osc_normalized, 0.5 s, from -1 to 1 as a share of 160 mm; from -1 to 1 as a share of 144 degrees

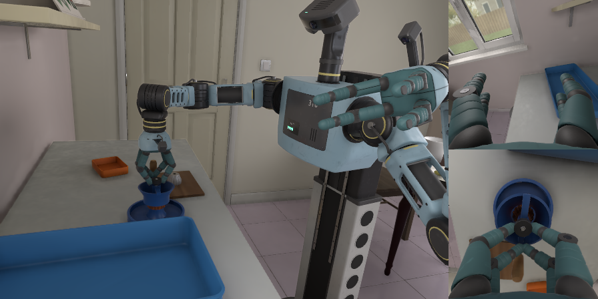R 536 -93 125, 0 1 -100, 100 -1 0, 19, tips 19 -18 130, 19 18 131, -19 4 126, -19 -6 126. L 414 439 423, 97 0 -22, -6 -96 -26, 112, tips 19 66 131, 19 -66 131, -19 -66 131, -19 66 131. Base. Camera 757 735 495, -44 -84 -31, -89 44 7

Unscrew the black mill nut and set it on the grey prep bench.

[0.091, 0.082, 0.007, 0.001, -0.001, 0.429, 0.93, 0.002, -0.024, 0.013, 0.000, 0.020, 0.019, 0.000, 0.019, 0.014, 0.000, -0.021, 0.015, 0.000, 0.000, 0.000, 0.000, 0.000, 0.000, -1.00, 0.000, 0.000, 0.000, 0.000, 0.000, 0.000, 0.000, 0.000, 0.000, 0.000, 0.000, 0.000, 0.000, 0.000, 0.000]
